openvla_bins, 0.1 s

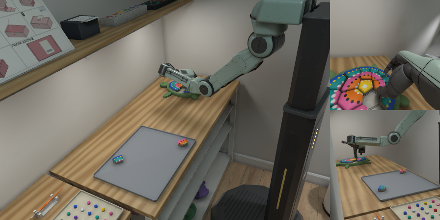R 175 -189 1796, 31 53 79, 91 -41 -9, 34, tips 19 19 149, 20 92 150, 8 53 80, -14 50 72. Base. Camera 893, -9 -84 -53

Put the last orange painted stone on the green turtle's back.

126 131 119 125 121 124 83 128 128 128 128 128 128 128 128 130 128 128 129 128 128 128
